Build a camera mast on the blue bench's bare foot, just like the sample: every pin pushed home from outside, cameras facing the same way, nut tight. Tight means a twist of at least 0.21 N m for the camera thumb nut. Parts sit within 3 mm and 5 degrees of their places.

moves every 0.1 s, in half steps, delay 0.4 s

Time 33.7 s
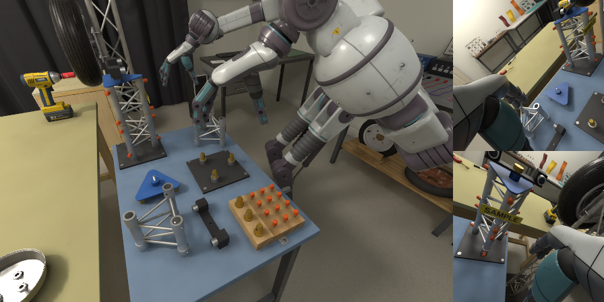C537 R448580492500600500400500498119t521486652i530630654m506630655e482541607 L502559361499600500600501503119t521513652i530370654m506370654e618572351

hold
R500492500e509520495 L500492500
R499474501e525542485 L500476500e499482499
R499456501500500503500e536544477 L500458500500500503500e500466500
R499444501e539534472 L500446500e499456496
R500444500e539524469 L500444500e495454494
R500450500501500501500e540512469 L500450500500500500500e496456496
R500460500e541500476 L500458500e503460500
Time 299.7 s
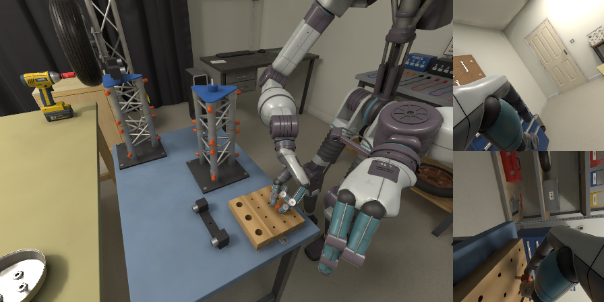C537 R538629355447571454565499424000t522542653i525572655m509554588e558586510 L535578289463582457553557563010t521464653i523420655m508446593e671522280

R481404515492504485500m500500496e477484517
R472400522491506482500
R465400527491506482500m500500496
R458404532491506480500
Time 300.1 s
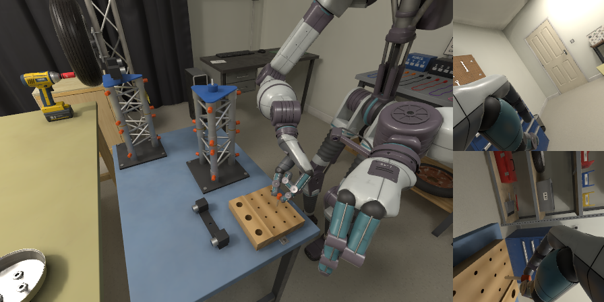C537 R538616355449572453565496424000t521542653i525572655m509555584e555584510 L535578289463582457553557563010t521464653i523420655m508446593e671522280

R454404535489508480500m500501498
R451408541489508480500
R448414544489510478500
R444416546488510476500e480470539
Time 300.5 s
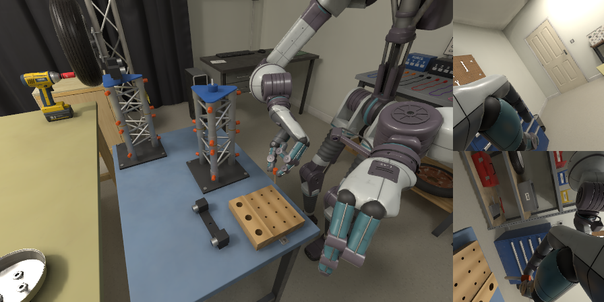C537 R532594360456575450560483422000t521542653i525572655m509555580e549580515 L535578289463582457553557563010t521464653i523420655m508446593e671522280

R442420547488510476500
R437424551490512474500
R433428552490512472500
R430434556489512470500
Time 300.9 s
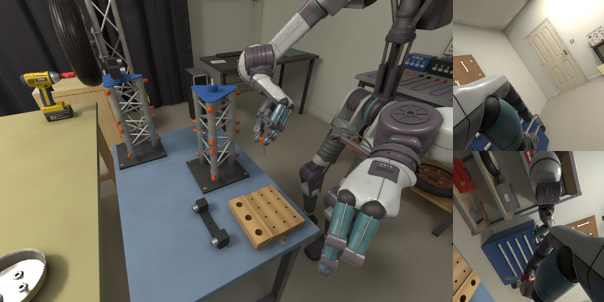C537 R522574369465577447551468420001t521542653i525572655m509556579e542572524 L535578289463582457553557563010t521464653i523420655m508446593e671522280

R428440559489514470500
R425448563489516468500
R423456565491516466500t503508498
R423466565491514466500
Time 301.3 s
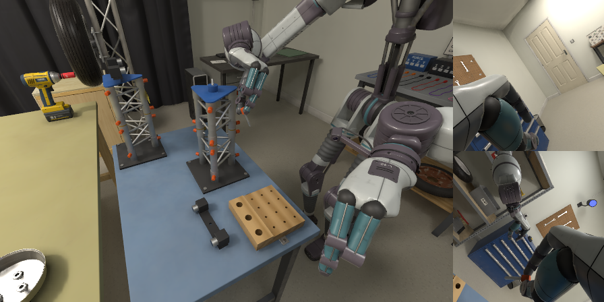C537 R509558380476579443536453419001t521542653i525572655m509556579e538565533 L535578289463582457553557563010t521464653i523420655m508446593e671522280

R422476567491514466500
R422486569493514467500
R422494571493512467500
R424504573494512465500
